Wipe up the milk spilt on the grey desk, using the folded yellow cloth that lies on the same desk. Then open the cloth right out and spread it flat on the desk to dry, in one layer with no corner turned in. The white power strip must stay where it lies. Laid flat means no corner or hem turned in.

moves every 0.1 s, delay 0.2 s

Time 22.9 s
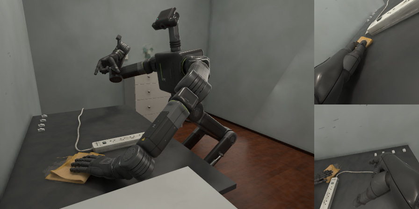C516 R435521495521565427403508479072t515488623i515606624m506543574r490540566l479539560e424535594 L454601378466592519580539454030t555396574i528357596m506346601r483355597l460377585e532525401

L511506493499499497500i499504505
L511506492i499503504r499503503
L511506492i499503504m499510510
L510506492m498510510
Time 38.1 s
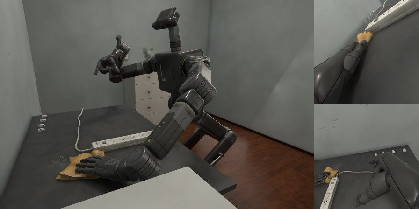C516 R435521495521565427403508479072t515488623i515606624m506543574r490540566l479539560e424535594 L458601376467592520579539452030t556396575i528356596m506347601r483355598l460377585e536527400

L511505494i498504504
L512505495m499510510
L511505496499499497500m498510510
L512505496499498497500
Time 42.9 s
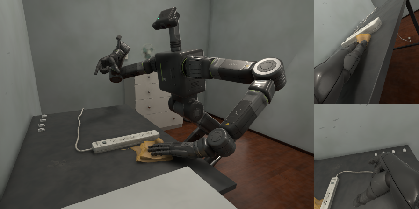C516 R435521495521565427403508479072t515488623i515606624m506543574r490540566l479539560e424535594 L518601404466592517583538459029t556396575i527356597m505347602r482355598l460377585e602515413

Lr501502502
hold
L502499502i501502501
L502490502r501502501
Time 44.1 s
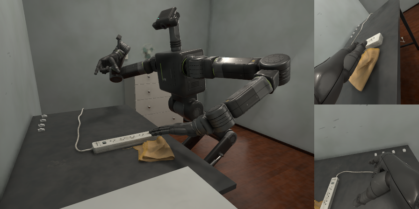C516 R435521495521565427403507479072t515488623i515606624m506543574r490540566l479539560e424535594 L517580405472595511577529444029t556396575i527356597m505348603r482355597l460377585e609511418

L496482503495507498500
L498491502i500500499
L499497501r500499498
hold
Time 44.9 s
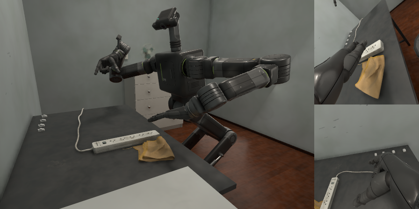C516 R435521495521565427403508479072t515488623i515606624m506543574r490540566l479539560e424535594 L515571406475597505570522432030t556396575i527357596m505347602r483357600l460377585e608510418

Lt506570542i490529522m500597498r505584511l509555517
Lt466588542i492528517m502587463r507596469l517578491
Lt446575524i496519509m503546450r506561448l515563462
Lt456546507l515525459
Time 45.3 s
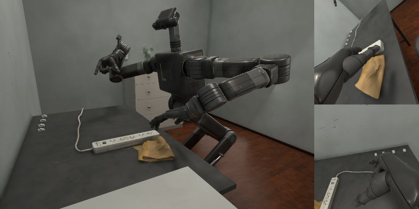C516 R435521495521565427403508479072t515488623i515606624m506543574r490540566l479539560e424535594 L515571406475597505570522433034t566464617i516385620m504445605r488442608l464436601e608510418

Lt474523497m500501490l505503480
Lm500500498r500500495l501500494
Lt493504499r500499496
Ll500500499
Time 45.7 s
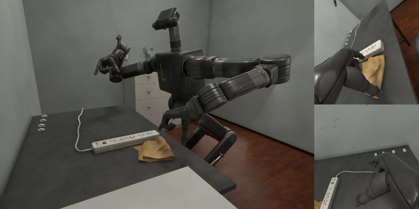C516 R435521495521565427403508479072t515488623i515606624m506543574r490540566l479539560e424535594 L515571406475597505570522433070t520510624i515394623m506456575r490461569l479461561e608510418

hold
hold
hold
hold
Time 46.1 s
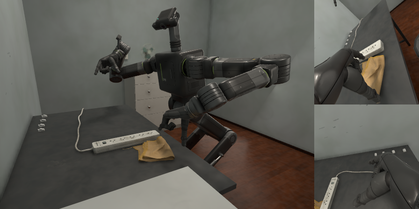C516 R435521495521565427403508479072t515488623i515606624m506543574r490540566l479539560e424535594 L515571406475597505570522433072t515512623i515394623m506456575r490460566l479461560e608510418

hold
hold
hold
hold
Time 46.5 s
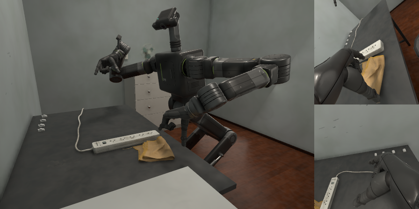C516 R435521495521565427403508479072t515488623i515606624m506543574r490540566l479539560e424535594 L515571406475597505570522433072t515512623i515394623m506456575r490460566l479461560e608510418

hold
hold
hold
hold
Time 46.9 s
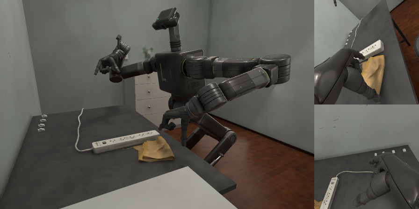C516 R435521495521565427403508479072t515488623i515606624m506543574r490540566l479539560e424535594 L515571406475597505570522433072t515512623i515394623m506456575r490460566l479461560e608510418

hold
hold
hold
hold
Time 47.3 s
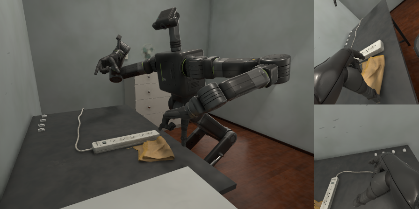C516 R435521495521565427403508479072t515488623i515606624m506543574r490540566l479539560e424535594 L515571406475597505570522433072t515512623i515394623m506456575r490460566l479461560e608510418

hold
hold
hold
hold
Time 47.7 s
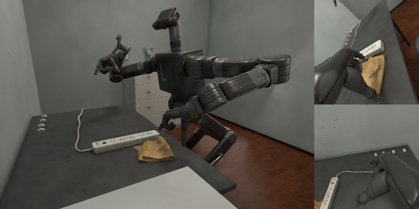C516 R435521495521565427403508479072t515488623i515606624m506543574r490540566l479539560e424535594 L515571406475597505570522433072t515512623i515394623m506456575r490460566l479461560e608510418

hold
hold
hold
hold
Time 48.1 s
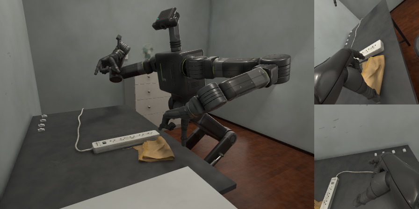C516 R435521495521565427403508479072t515488623i515606624m506543574r490540566l479539560e424535594 L515571406475597505570522433072t515512623i515394623m506456575r490460566l479461560e608510418

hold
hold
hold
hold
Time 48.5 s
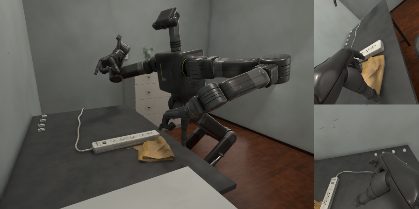C516 R435521495521565427403508479072t515488623i515606624m506543574r490540566l479539560e424535594 L515571406475597505570522433072t515512623i515394623m506456575r490460566l479461560e608510418

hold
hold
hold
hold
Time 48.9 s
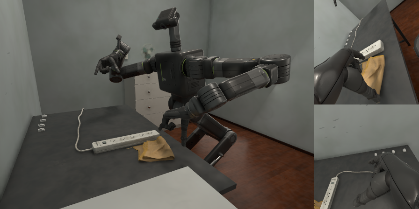C516 R435521495521565427403508479072t515488623i515606624m506543574r490540566l479539560e424535594 L515571406475597505570522433072t515512623i515394623m506456575r490460566l479461560e608510418

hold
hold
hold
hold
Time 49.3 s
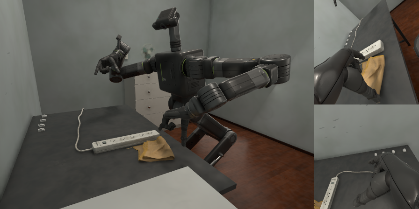C516 R435521495521565427403508479072t515488623i515606624m506543574r490540566l479539560e424535594 L515571406475597505570522433072t515512623i515394623m506456575r490460566l479461560e608510418

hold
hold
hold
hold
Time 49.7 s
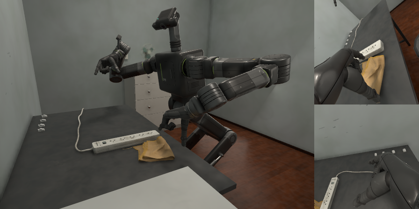C516 R435521495521565427403508479072t515488623i515606624m506543574r490540566l479539560e424535594 L515571406475597505570522433072t515512623i515394623m506456575r490460566l479461560e608510418

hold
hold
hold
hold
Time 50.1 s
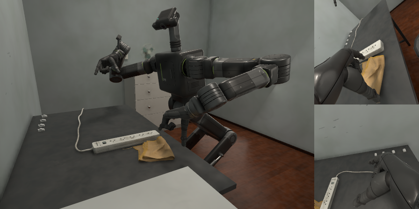C516 R435521495521565427403508479072t515488623i515606624m506543574r490540566l479539560e424535594 L515571406475597505570522433072t515512623i515394623m506456575r490460566l479461560e608510418

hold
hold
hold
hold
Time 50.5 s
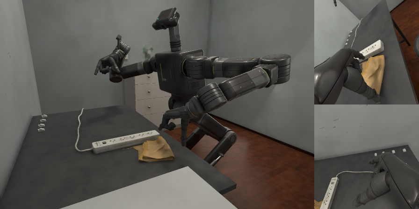C516 R435521495521565427403508479072t515488623i515606624m506543574r490540566l479539560e424535594 L515571406475597505570522433072t515512623i515394623m506456575r490460566l479461560e608510418

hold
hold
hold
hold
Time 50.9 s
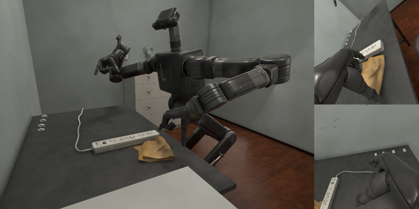C516 R435521495521565427403508479072t515488623i515606624m506543574r490540566l479539560e424535594 L515571406475597505570522433072t515512623i515394623m506456575r490460566l479461560e608510418

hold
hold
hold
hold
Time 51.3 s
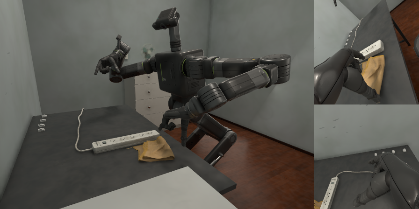C516 R435521495521565427403508479072t515488623i515606624m506543574r490540566l479539560e424535594 L515571406475597505570522433072t515512623i515394623m506456575r490460566l479461560e608510418

R503503494501497502500t500503501i500498501 L498499502498502501500t500495501i500510502
R506506487502493504500t500508502i500492502 L495499504497505502500t500490501i500516502
R509511478504489506500t500511501i500488501 L492499506496508503500t500485501i500517501
R510513473505486507500t500512500i500489500 L491500506495510504500i500513501
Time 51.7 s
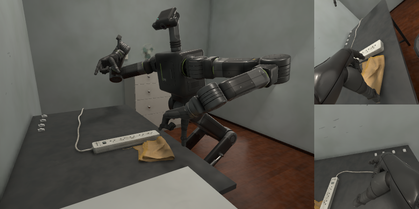C516 R435522493522566428403506477069t515489624i515604624m506543574r490540566l479539560e424536592 L514571407474597504569521431067t515510623i515400625m506456575r490460566l479461560e608510417

R512515470505484508500t500510500i500493499 L490500507494511504500i500513500
R512515470505484508500t500511500i500492500 L490500507494511504500i500512500
R513516470505485508500t500512500i500488500 L490499508494510505500t500499498i500511500
R513515469505485508500t500511500i500489500 L490499507494511505500t500493500i500511500
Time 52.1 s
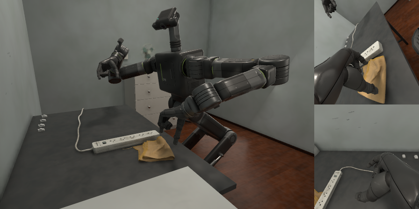C516 R440528481529574439410499456045t515505625i515588626m506543574r490540566l479539560e423537583 L510572409469595501556519420041t515495625i515422625m506456575r490460566l479461560e605511415

R513515469505485508500t500510500i500490500 L490500507494511504500t500488500i500505500
R513515469505484508500t500509500i500488500 L490500507494511504500t500488500i500505500
R514515470505484508500t500509500i500488500 L490500507494510504500t500489500
R514515470505485508500t500509500i500494500 L490499507494510504500t500489500
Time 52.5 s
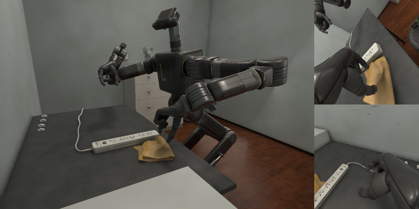C516 R445535468532582452422494437025t515519625i516574626m506543574r490540566l479539560e423536572 L506572411463593499543516411027t515485625i515430626m506456575r490460566l479461560e601512412

R514515470505485508500t500501499i500496499 L490499507494511504500t500497500i500505499m500500499l500500499
R514515469505485508500t500511497i501486496m500500498r500500498l500500498 L490499507494511505500t500489497i501514496m500500497r500500498l500500498
R514514470505485508500t500503500i500498500m500501500r499500500l501500500 L490500507495511505500t500497500i500499500m501500500r499500500l501500500
R514514470505485508500t501509498i501494498m500500499r500500499l500500499 L491500507495511504500t500493499i500503499m501500500r499500500l500500499
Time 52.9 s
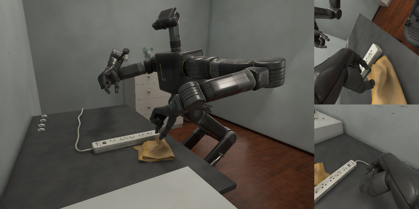C516 R450541457532588464436492423014t515525624i516566625m506543574r490540566l478539560e424535560 L502572413458591497530511405016t515477625i516435625m506456574r490460566l479461559e598513410

R514515470504484508500t500497501i499506501m500500501r500500501l500500501e511497468 L492501507494511504500t500502501i499492502m500500502r500500501l500500501
R514515470504484508500t500498501i499504501m500500501e513497467 L492502506494510504500
R515515470505485508500e515495466 L493505506495507503500
R515515470505485508500 L493508505497505502500
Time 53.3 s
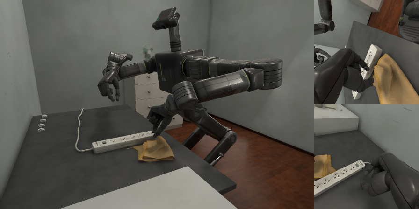C516 R455548445529593477455492411007t516531623i516562624m506543574r490540566l478539559e428533547 L498573416452588497515505401011t515472624i515435625m506456574r490460565l479461559e594513408

R515515470505485508500 L495511504
R514514471504485508500e516481468 L496513503
R512511476503488507500e513476474 L498512503
R508508483502491505500e510478481 L499508502
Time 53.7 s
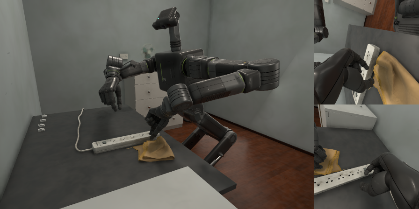C516 R461556431521597492479496402010t515529624i515565625m506544574r490540566l478539560e434528533 L496578417450587497509502400014t515474624i515433626m506456575r490460566l479461560e591514406

R505504492 L499504502
R502500498500498501500
hold
hold
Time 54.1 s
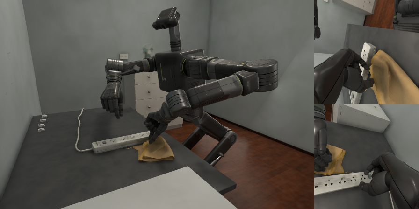C516 R463558427517598496487498401010t515529624i515565625m506544574r490540566l478539560e437522529 L495580417450587497509502400014t515474624i515433626m506456575r490460566l479461560e590514405

hold
hold
hold
R500498502
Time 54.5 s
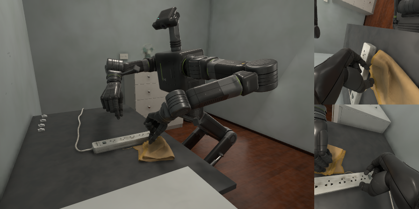C516 R463558427517598496487498401010t515529624i515565625m506544574r490540566l478539560e437522529 L495580418450587497509502400014t515474624i515433626m506456575r490460566l479461560e590514405

R500498503
hold
hold
hold
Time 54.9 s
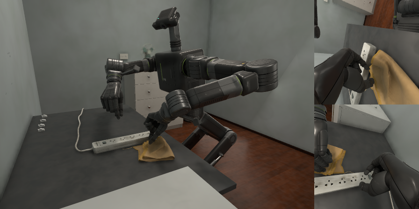C516 R463558427517598496487498401010t515529624i515565625m506544574r490540566l478539560e436522529 L495580417450587497509502400014t515474624i515433626m506456575r490460566l479461560e590514405

hold
L500501501
L501503501
L501505501
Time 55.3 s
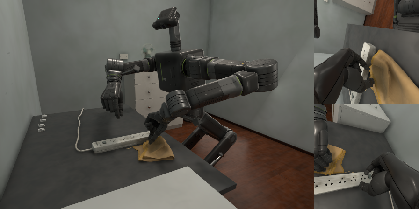C516 R463558427517598496487498401010t515529624i515565625m506544574r490540566l478539560e436522529 L495580417450587497509502400014t515474624i515433626m506456575r490460566l479461560e590514405

L500505501
L500505502
L500505502
L501505501
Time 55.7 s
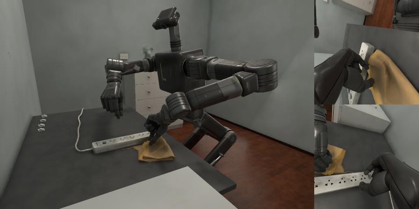C516 R463558427517598496487498401010t515529624i515565625m506544574r490540566l478539560e436522529 L495583417450586497509502400014t515474624i515433626m506456575r490460566l479461560e589515405

L501505501
L501505501
L500505501
L500498501
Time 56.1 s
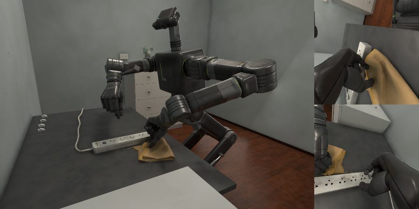C516 R463558427517598496487498401010t515529624i515565625m506544574r490540566l478539560e436522529 L495585418450586497509502400014t515474624i515433626m506456575r490460566l479461560e589515405

hold
hold
hold
hold
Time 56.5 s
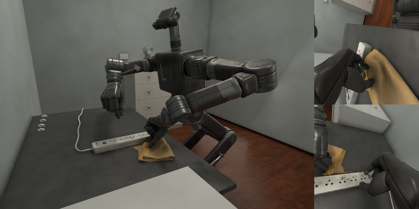C516 R463558427517598496487498401010t515529624i515565625m506544574r490540566l478539560e437522529 L495585418450587497509502400014t515474624i515433626m506456575r490460566l479461560e589515405

hold
Lt500497500i500504499
Lt500495500i500506500
Lt500495500
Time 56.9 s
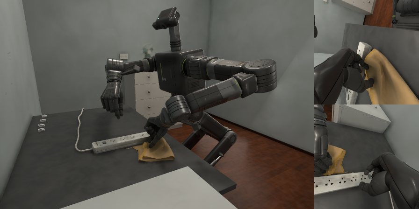C516 R463558427517598496487498401010t515529624i515565625m506544574r490540566l478539560e437522529 L495585418450587497509502400014t515474624i515433626m506456575r490460566l479461560e589515405

Lt500495500i500505500
Lt500496500
Lt501494498i501509497m500500499
Lt502483494i503520493m500500497r500500498l500500498
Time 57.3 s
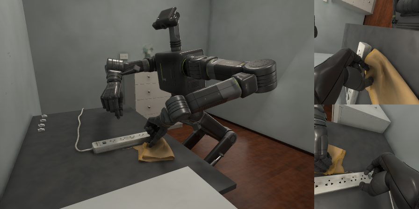C516 R463558427517598496487498401010t515529624i515565625m506544574r490540566l478539560e437522529 L495585418450587497509502400007t515469624i515437626m506456575r490460566l479461560e589515405

Lt503477491i505526490r500500497l501500497
Lt502482493i503519492m500500497r500500497
Lt502484494i503516493m500500497r500500497l501499497
Lt502486495i502514494m500500497r500500497
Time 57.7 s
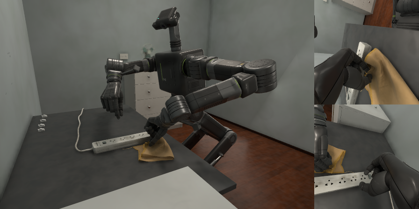C516 R463558427517598496487498401010t515529624i515565625m506544574r490540566l478539560e437522529 L495585418450587497509502400000t515462623i517447624m506456572r490460563l479461557e589515405

Lt500491497i499510496m500500497r500500497l500500498
Lt501494499i500507498m500500497r500500497l500500498
Lt500497500i499504499m500500497l500500498
L500499501t501498500i500502499m500500497r500499498l500499498
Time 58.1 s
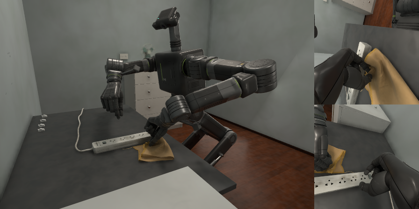C516 R463558427517598496487498401010t515529624i515565625m506544574r490540566l478539560e437522529 L495585417450586497509502400000t515462623i518446624m506456568r490460560l479460555e589515405

L500496501t501499500i500502500m500500499r499498499l500499499
L500494501t501500500i500501500m500500501r499498501l500499501
L500494502i499500500m500500503r500500503l500500502
Lm500500504l501501503
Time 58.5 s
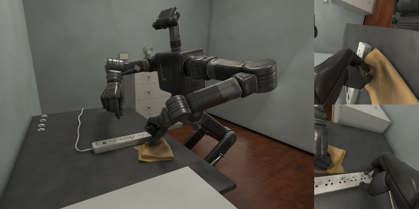C516 R463558427517598496487498401010t515529624i515565625m506544574r490540566l478539560e437522529 L495584417450587497509502400000t515463624i517446625m506456565r490459558l479459553e589515405

Lt500500501m500500504r500501503l501501503
Lr500500503
Lt500501500i500499500m500500502l500500502
Li500500501m500500502r500500502
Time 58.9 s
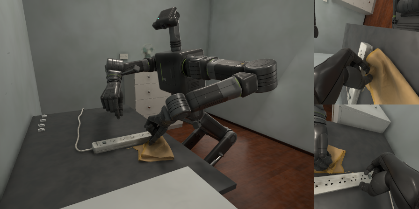C516 R463558427517598496487498401010t515529624i515565625m506544574r490540566l478539560e436522529 L495583418450587497509502400000t515463625i516446625m506456570r490459562l479460556e589515405

hold
Ll500500501
Lt501495499i501505498m500500501
Lt502485495i503514494m500500499r500500499l500500499
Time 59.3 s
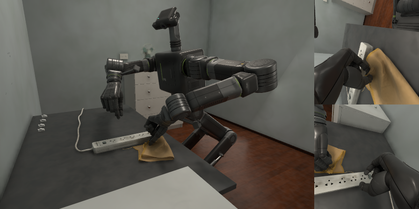C516 R463558427517598496487498401010t515529624i515565625m506544574r490540566l478539560e436522529 L495583418450587497509502400000t515464624i516445626m506456572r490459564l479460558e589515405

Lt503476490i505523488m500500497r500500497l500500498
Lt503473488i505526486l501499498
Lm500500497r500500497l501499498
Lm500500497r500500497l501499498
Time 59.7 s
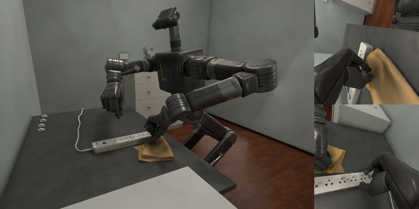C516 R463558427517598496487498401010t515529624i515565625m506544574r490540566l478539560e436522529 L495583418450587497509502400000t515462623i517447625m506456570r490459562l478460556e589515405

L501498500t503473488m500500497l500500498
L504494499i505527486m500500497r500499497l500500498
L507489498m500500497l500500498
L510485498t503473487m500500497r500499498l500499498
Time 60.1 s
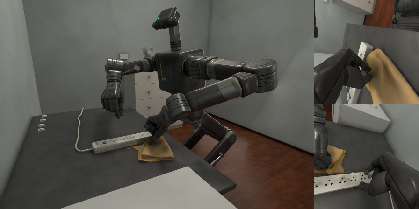C516 R463558427517598496487498401010t515529624i515565625m506544574r490540566l478539560e436522529 L496583417450587497509502400000t515461624i516447625m506456566r490459559l479459554e590515405

L511483497i505528485m500499498r499499498l500499498
L512482496m500499498
L511483496r499499499
L509485497
